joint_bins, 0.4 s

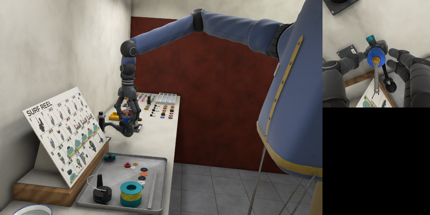R joints 108 50 -127 98 -66 8 -20, 766 -426 147, -1 -1 -100, -92 40 0, 56, tips 0 -40 176, 15 39 178, -15 38 178. Torso joints 735. Base. Camera 376 808 578, 16 -95 -27, -98 -18 7

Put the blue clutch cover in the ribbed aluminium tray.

128 128 128 128 128 128 128 69 128 133 128 128 124 128 128 123 128 128 128 128 128
